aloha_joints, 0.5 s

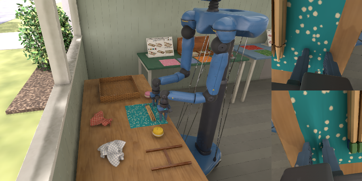R joints -17 -8 102 0 -93 -73, 371 -127 13, 0 0 -100, 100 -1 0, 23. L joints -24 -6 99 0 -93 -67, 374 86 13, 0 0 -100, -100 1 0, 30. Torso joints 754. Base. Camera 843 1220 929, -19 -86 -48, -97 22 -2
[-0.414, -0.096, 1.730, 0.000, -1.630, -1.166, 0.32, -0.297, -0.143, 1.776, -0.001, -1.631, -1.267, 0.25, 0.754, 0.000, 0.000, 0.000]

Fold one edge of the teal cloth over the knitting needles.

[-0.411, -0.096, 1.726, 0.001, -1.627, -1.168, 0.25, -0.296, -0.143, 1.771, -0.001, -1.627, -1.267, 0.18, 0.754, 0.000, 0.000, 0.000]
